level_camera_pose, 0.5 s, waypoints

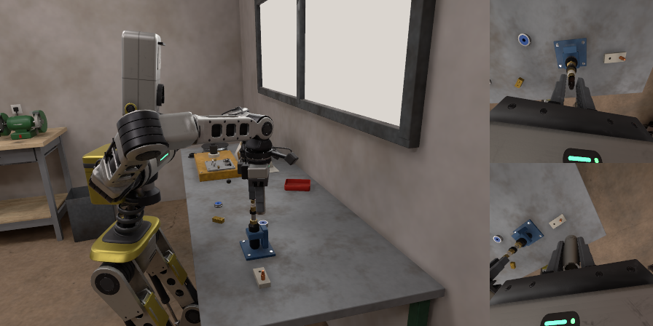R 24 374 810, 0 100 0, -11 0 -99, 24. L 5 445 1051, 0 100 0, -11 0 -99, 20. Base. Camera 662, -1 30 95, 100 5 0
R506594453500600500489500401024 L501611513500600500489500401020 B500500500

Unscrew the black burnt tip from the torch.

R506593453500600500489500401000 L501611513500600500407500464020
